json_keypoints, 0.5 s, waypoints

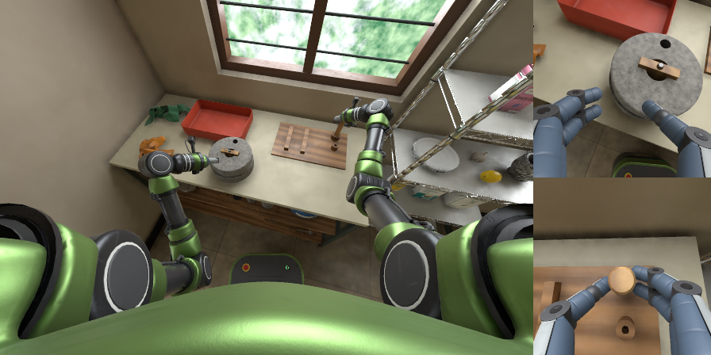R 793 -391 138, 57 -10 -82, -17 -98 0, 22, tips 0 -20 145, 12 19 147, -12 20 147. L 519 250 192, 61 2 -79, 3 -100 0, 47, tips 0 33 145, 12 -32 146, -12 -32 147. Base. Camera 100 -1 795, 49 0 -87, 0 -100 0
{"right": {"points": [725.2, -378.9, 235.9, 796.6, -370.3, 137.6, 789.4, -411.3, 137.6], "thumb": [0.0, -19.6, 145.5], "index": [11.5, 18.8, 147.0], "middle": [-11.5, 19.5, 146.8]}, "left": {"points": [445.6, 247.7, 286.4, 520.0, 216.2, 191.6, 518.2, 283.3, 191.6], "thumb": [0.0, 32.6, 145.2], "index": [11.5, -31.6, 146.5], "middle": [-11.5, -31.5, 146.5]}, "base": [0.0, 0.0, 0.000]}

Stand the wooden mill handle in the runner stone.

{"right": {"points": [725.0, -379.9, 240.0, 795.0, -380.0, 141.8, 791.2, -402.6, 141.8], "thumb": [0.0, -5.7, 140.4], "index": [11.5, 8.1, 142.8], "middle": [-11.5, 8.8, 143.0]}, "left": {"points": [445.5, 248.7, 286.2, 520.0, 217.0, 191.4, 518.3, 284.3, 191.5], "thumb": [0.0, 32.9, 145.2], "index": [11.5, -31.0, 146.4], "middle": [-11.5, -30.9, 146.4]}, "base": [0.0, 0.5, 0.000]}
